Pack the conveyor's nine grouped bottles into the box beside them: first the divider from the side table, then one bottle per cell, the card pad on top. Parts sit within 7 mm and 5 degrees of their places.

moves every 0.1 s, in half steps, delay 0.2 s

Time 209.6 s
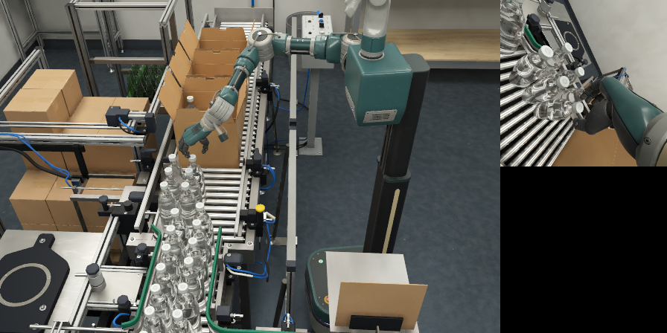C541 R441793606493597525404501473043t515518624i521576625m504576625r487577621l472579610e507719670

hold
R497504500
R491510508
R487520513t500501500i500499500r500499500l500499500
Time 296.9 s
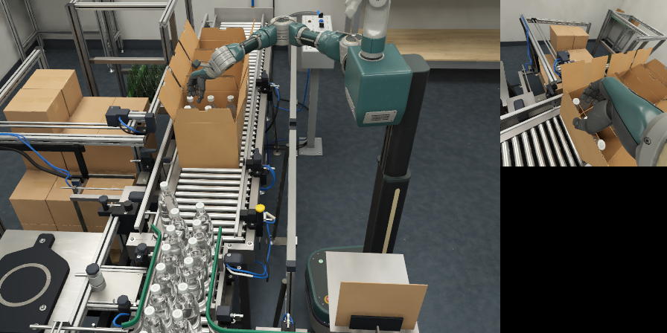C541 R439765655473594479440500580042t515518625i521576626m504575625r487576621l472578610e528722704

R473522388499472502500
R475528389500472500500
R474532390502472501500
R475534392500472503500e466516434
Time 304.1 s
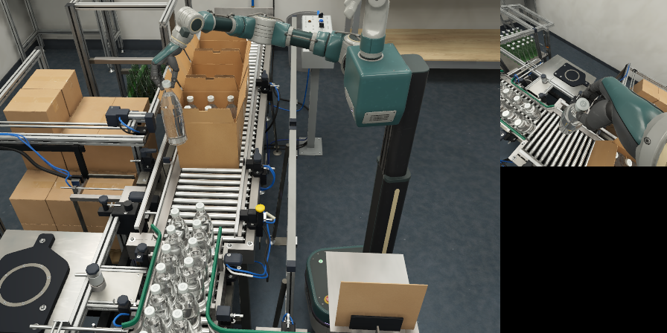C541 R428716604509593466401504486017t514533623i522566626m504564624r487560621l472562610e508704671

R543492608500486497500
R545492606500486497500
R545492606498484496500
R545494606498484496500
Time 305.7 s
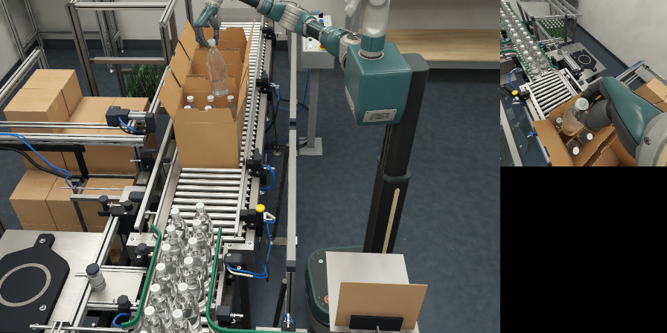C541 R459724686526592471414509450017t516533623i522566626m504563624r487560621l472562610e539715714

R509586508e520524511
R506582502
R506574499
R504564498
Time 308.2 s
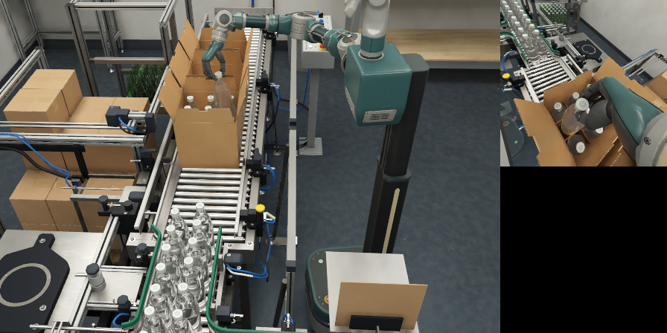C541 R462761689528592471415510449017t515532624i520566626m504563624r487560621l472562610e549726720

R508502494
R509502495
R507504495
R505504497t505527489i500478492
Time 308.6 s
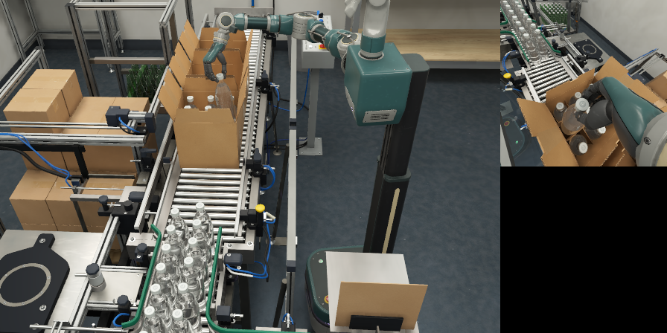C541 R463762688528592471415510449017t515532624i520566626m504563624r487560621l472562610e551726720

R503506497
R503504497
R503504497
R504504498t506526489i498479492m500493497
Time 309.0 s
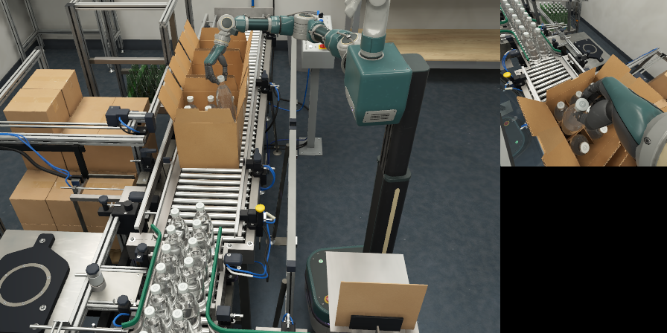C541 R464764688528592471415510449017t515532624i522565626m504563624r487560621l472562610e552726721

R504504498
R504504498t507526489
R503506497
R503508497
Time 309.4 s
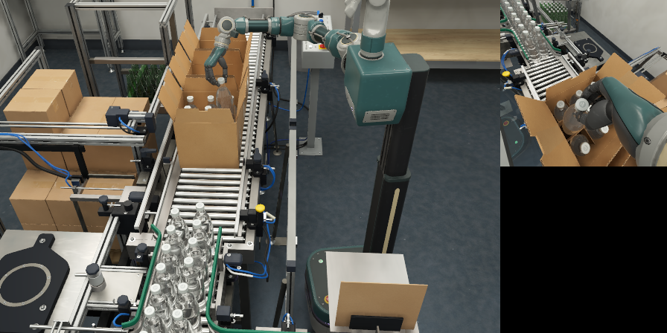C541 R464767688528592471415510449017t515532624i521565626m504563624r487560621l472562610e552727721

R503492497t506527489
hold
hold
hold
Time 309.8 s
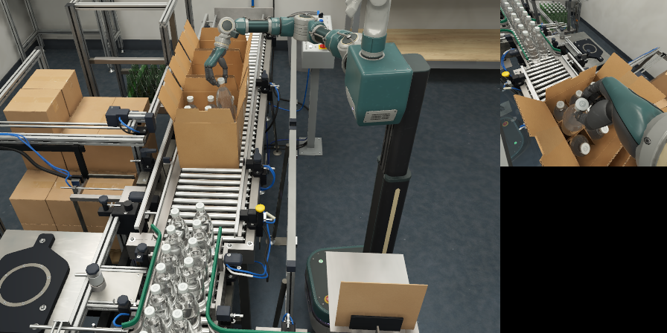C541 R464767688528592471415510449017t516532624i521565626m504563623r487560621l472562610e551727720

hold
hold
R501494496
R497494497t504527489
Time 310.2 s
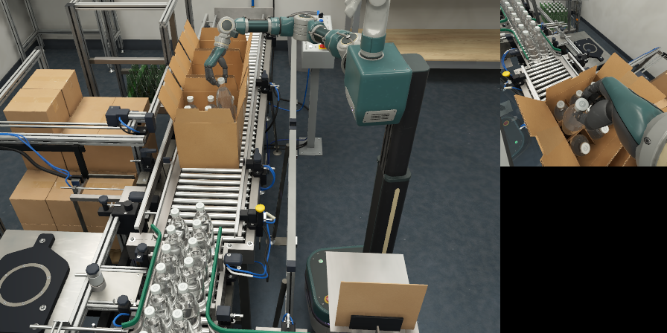C541 R464767687528592471415510449017t516532624i521565626m504563623r487560621l472562610e552727721

R494494498
R494496498
R494496498
R494496498
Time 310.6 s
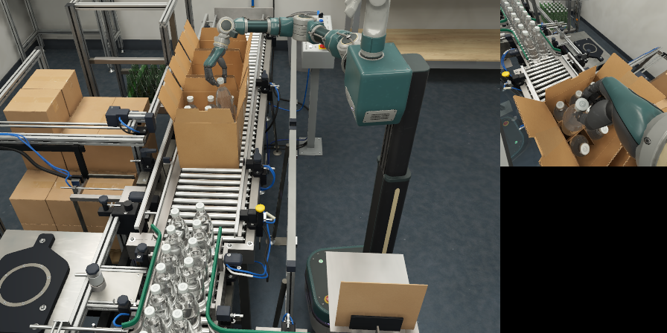C541 R463767687528592471415510449017t515532624i521565626m503563624r487560621l472562610e551727720

R494498498
R494498498
R497500497
R500502497
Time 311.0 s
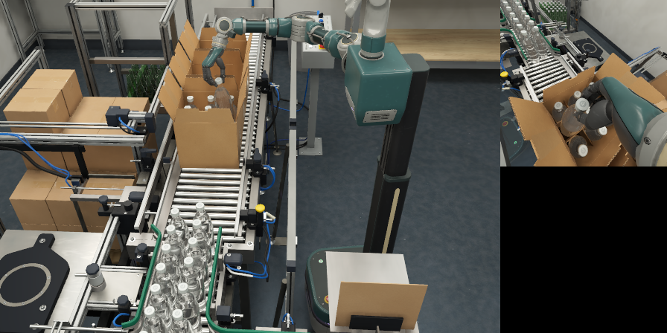C541 R461767688528592471415510449017t515532624i521565626m503563624r487560621l472562610e549728719

R501504496
R503500497499500502500
R503498497
hold
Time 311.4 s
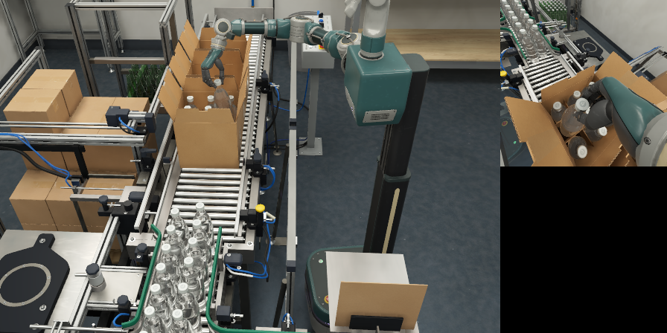C541 R460769688528592472415510449017t515532624i521565626m503563623r487560621l472562610e548728718

R503494497
hold
hold
R510504500499500504500
R519518502498500509500
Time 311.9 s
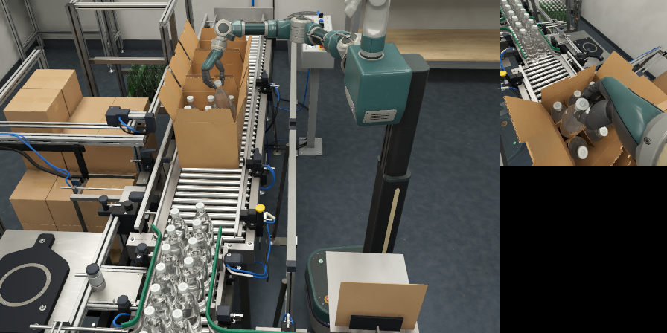C541 R460769687528592471415510449017t515532624i521565626m503562623r487560621l472562610e548729719

R529530506498500512500
R531536507498500512500
R529542506498498512500
R523550503500498510500
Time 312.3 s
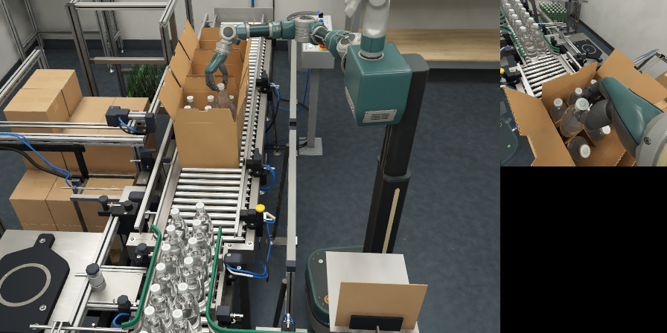C541 R464775688523593471414505448017t515532624i521565626m504562623r487560621l472562610e553729721

R513558500499500507500
R504566498
R500568497
R498562499
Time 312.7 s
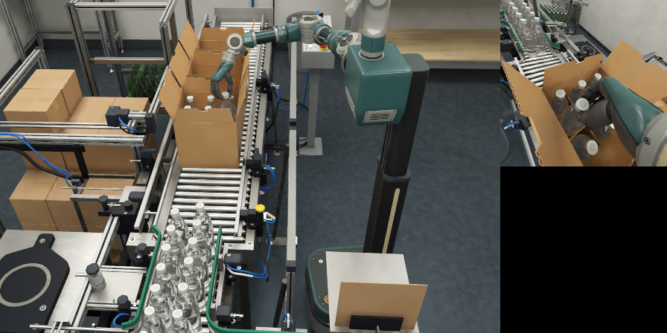C541 R467787689517594470415499448017t515532624i521565626m504562623r487560621l472562610e559731723

R501546498
R501530498e486512491
R503520497
R501512498
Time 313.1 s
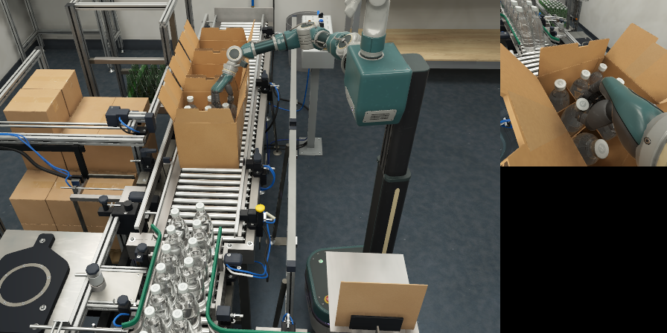C541 R466800689518594470415499448017t515532624i521565626m504562623r487560621l472562610e557736721

R507504498
R511498499
R514498499
R514502499t504520493i499483494m501496499
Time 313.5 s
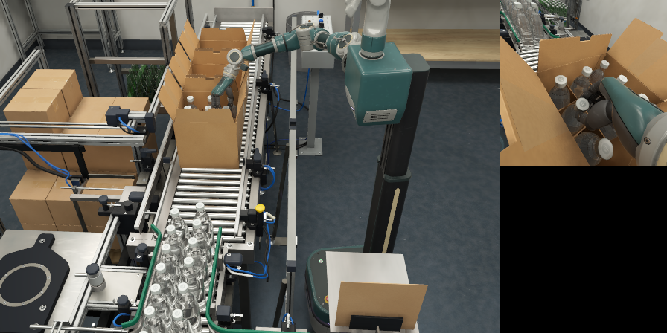C541 R466803689517594470415499448016t515532624i521565626m504562623r487560621l472562610e556737720

R511502499t501507498i500494498m500499499
Rt500499500i500501500m500501500r500501500l500501500
Rt500499500i500501500m500501500r500502500l500502500
Rt500498500i500501500m500502500r500503500l500503500
